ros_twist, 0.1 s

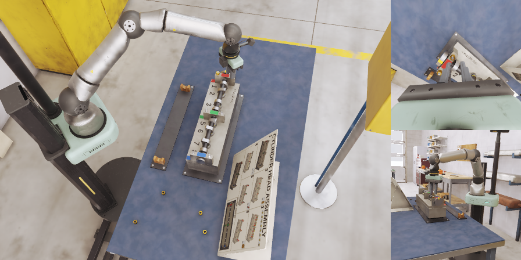R 642 -223 200, 0 0 -100, -8 -100 0, 21. Base. Camera 64 -971 1347, 23 46 -86, 83 -55 -7

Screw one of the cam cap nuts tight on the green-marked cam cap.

twist: {linear: {x: -0.212, y: -0.088, z: 0.016}, angular: {x: -0.01, y: 0.00, z: 1.16}}
gripper: {position: 0.021}
cmd_vel: {linear: {x: 0.000, y: 0.000}, angular: {z: 0.00}}
